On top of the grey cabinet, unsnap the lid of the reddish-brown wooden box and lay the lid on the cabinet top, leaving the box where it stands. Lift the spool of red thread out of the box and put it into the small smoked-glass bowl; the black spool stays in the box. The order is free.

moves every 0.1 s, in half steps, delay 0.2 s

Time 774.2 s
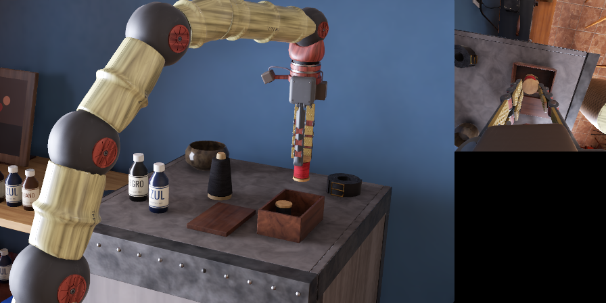C517 R545621649502600504476504403036e472549570

R449486577508500497500
R442494589511500497500
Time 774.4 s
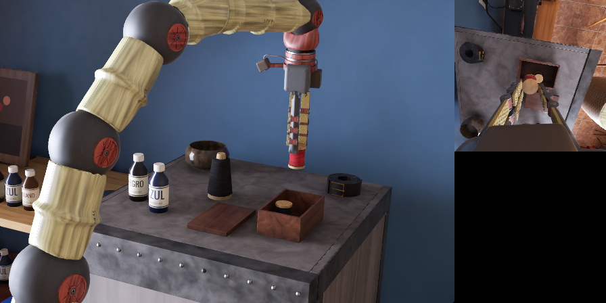C517 R542616654502600506476507403036e471549571

R432498602511500497500
R428498609511500497500
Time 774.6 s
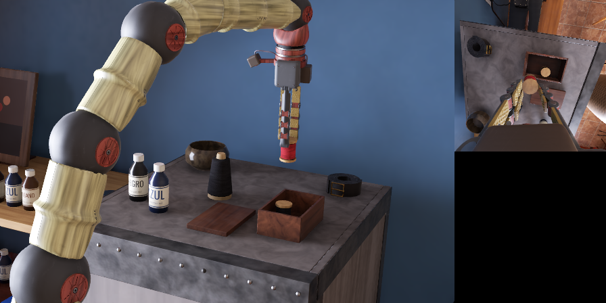C517 R536616665503599510476511403036e468550575

R427500613511500497500
R428500612513500496500
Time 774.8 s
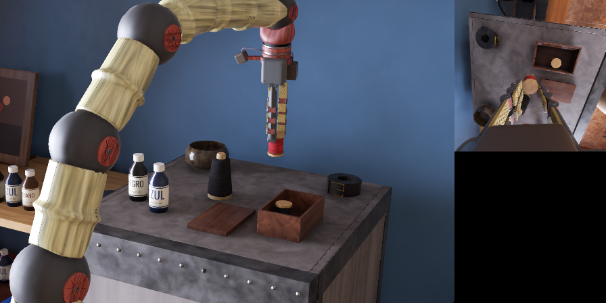C517 R531616673504599513476513404036e467550577

R430500610513500496500
R430498610514500497500
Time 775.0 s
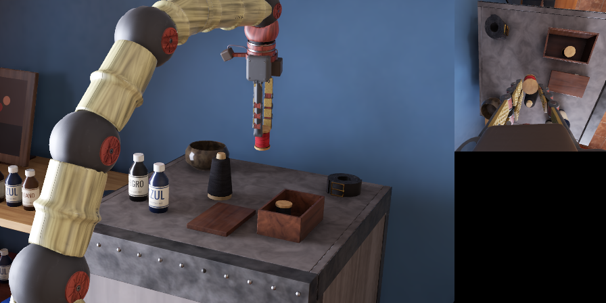C517 R523616685505599516476517404036e466552582

R430498610513500499500
R431500612514500497500
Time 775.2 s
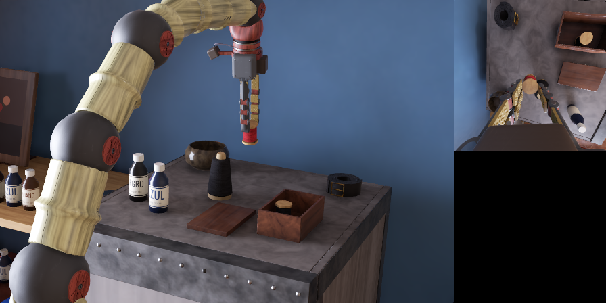C517 R516616696507598520477521405036e463555587

R432500610514498497500
R434500606514498497500
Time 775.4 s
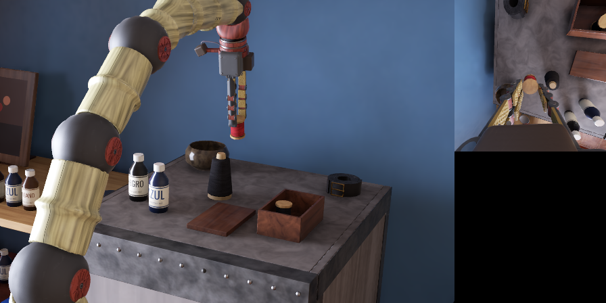C517 R509616708507597523477524406036e462558593

R441500593511500497500
R452506579510500499500
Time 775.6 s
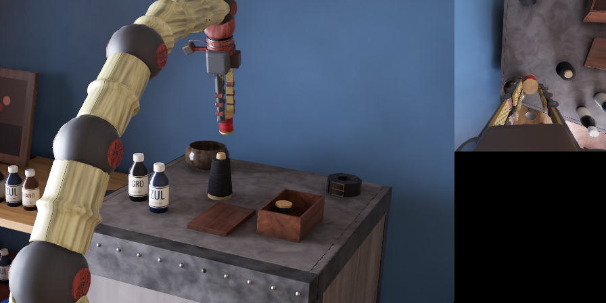C517 R502617720508596528478529407036e460562600

R466516565508500500500
R479532555507500499500
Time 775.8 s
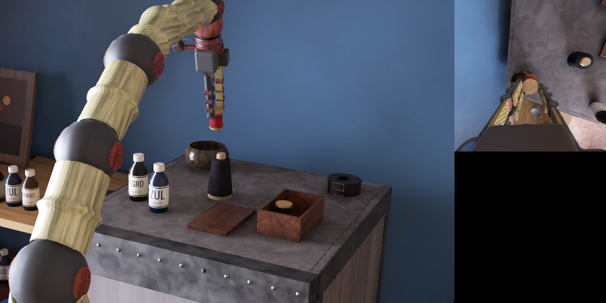C517 R496617729509595530478532408036e458568607

R490548541
R499556530
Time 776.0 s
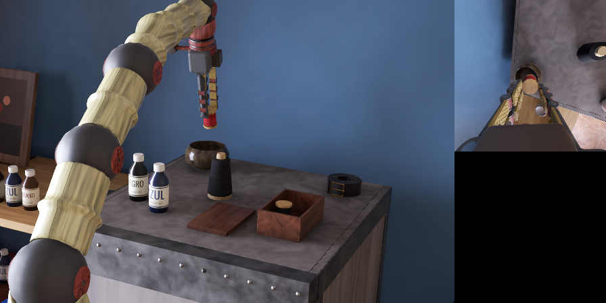C517 R492619736509594532478534408036e457573612

R504554518
R506544511
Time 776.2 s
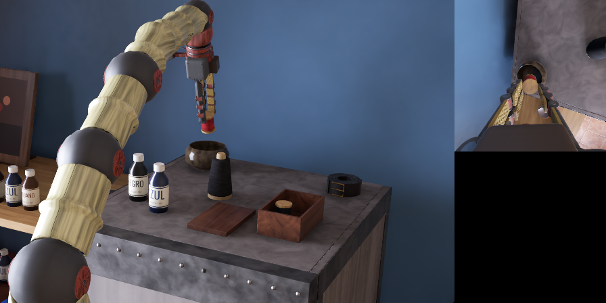C517 R492625741510594533478535409036e456578616

R503524503
hold
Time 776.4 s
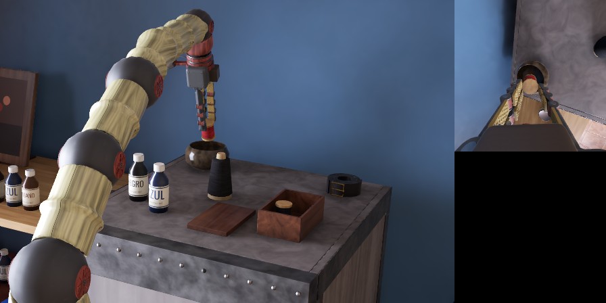C517 R492631743510594533478535409036e457581618

hold
hold
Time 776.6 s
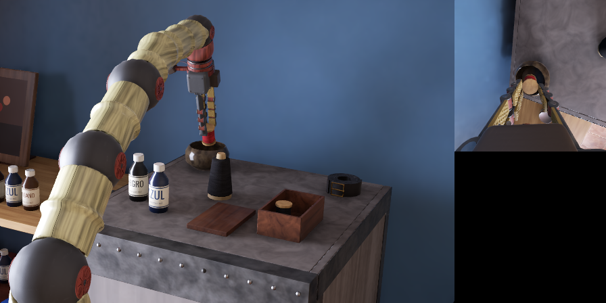C517 R492633744510594533478535409036e457582619

R501498493
hold
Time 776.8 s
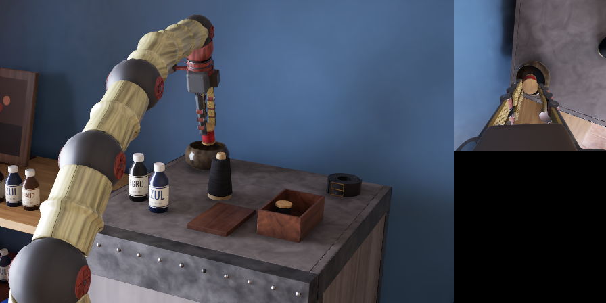C517 R492633744510594534478535409036e457582619

hold
R503498492
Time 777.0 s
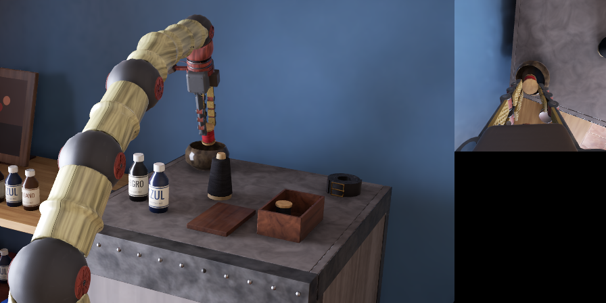C517 R492633744510594534478535409036e457582619

R506498489
hold
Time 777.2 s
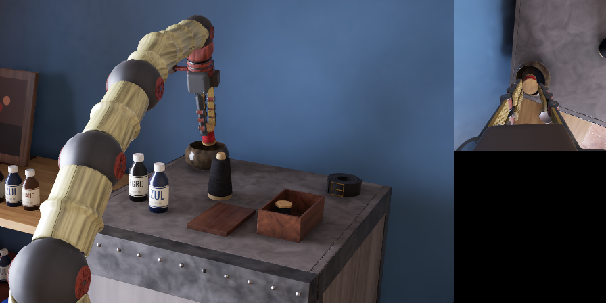C517 R492633744510594534478535409036e457582619

hold
hold
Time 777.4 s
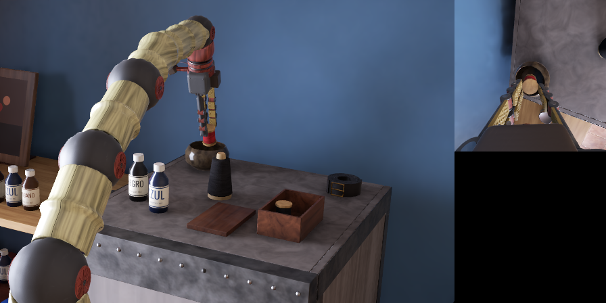C517 R493633744510594534478535409036e457581619

R500500494
R501516501501500501500
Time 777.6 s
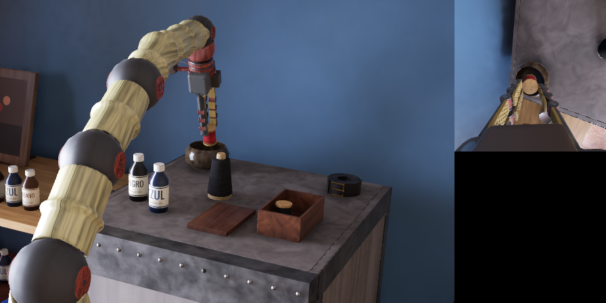C517 R493633743510594534478535409036e457581619

R501532510
R504546516503500500500
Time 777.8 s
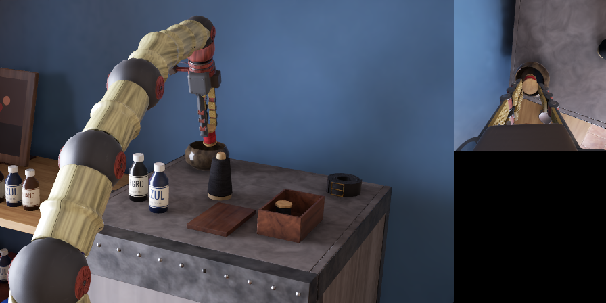C517 R493634744510594534478535409036e457582619

R504548518
R504546513
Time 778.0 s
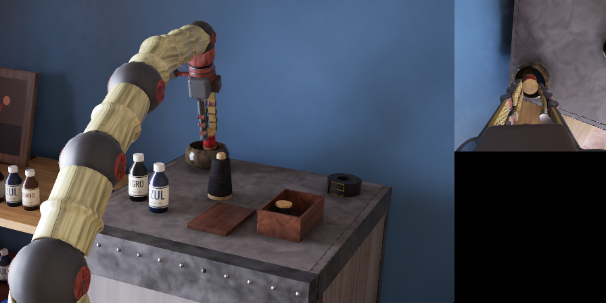C517 R493638745509594534478535409036e458583620

R504538510
R504528504
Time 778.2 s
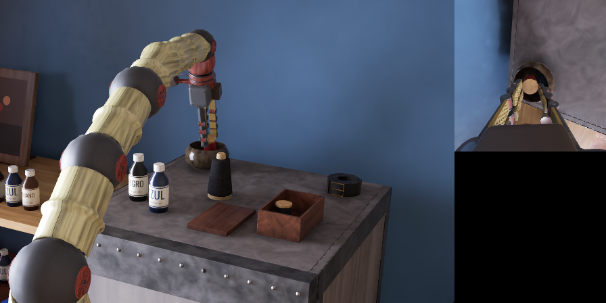C517 R494643748510593535478536409036e458586621

R503520500
R503508497
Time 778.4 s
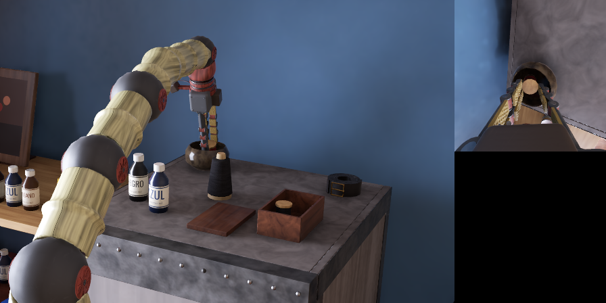C517 R494648750510593535478536409036e458590623

R500502494
hold
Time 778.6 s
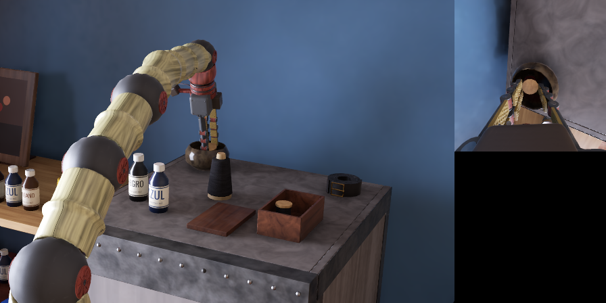C517 R494649750510593535478536409036e459590624

hold
hold
hold
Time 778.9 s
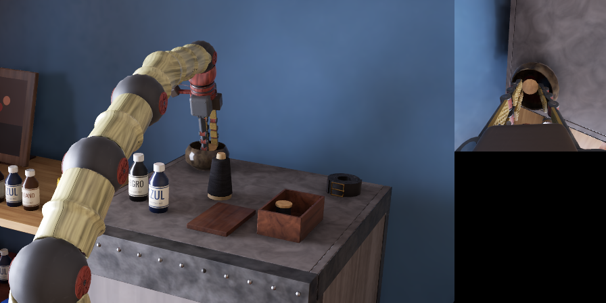C517 R494649750510593535478536409036e458591624

R499496493
hold
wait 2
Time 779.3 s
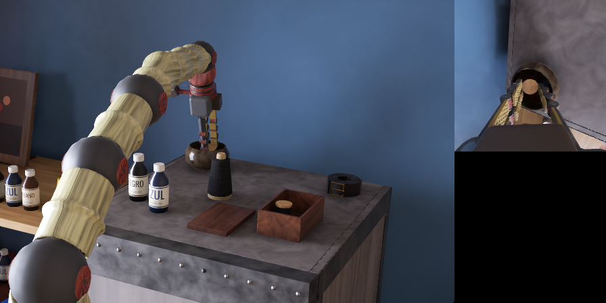C517 R494649750510593535478536409036e458591624

R500496492500500500510
hold
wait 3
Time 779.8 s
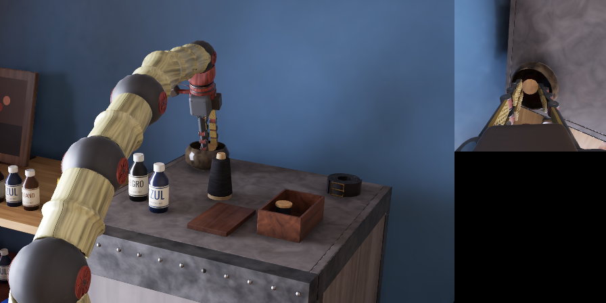C517 R494649750510593535478536409036e458590624

hold
R500494492
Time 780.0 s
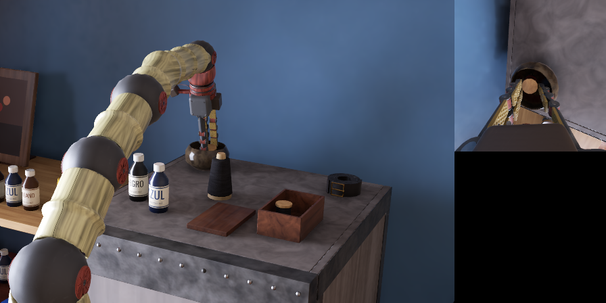C517 R494649750510593535478536409041e458590624

R499478487
R497460480500500500507
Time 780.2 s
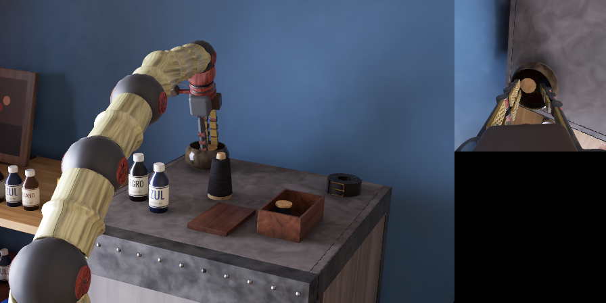C517 R494649750510593535478536409046e458590624

R494444475
R493436470500500500536
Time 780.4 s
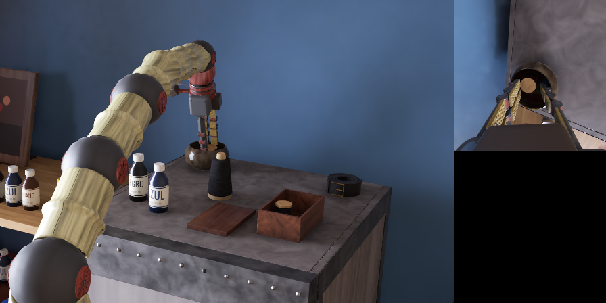C517 R494648750510593535478536409046e458590623

R491424466
R491414463500500500540
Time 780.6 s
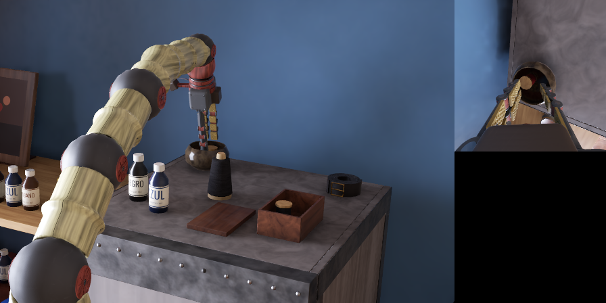C517 R493643748510593535478536409046e458586622

R493420465501500501540
R494434469501500501537
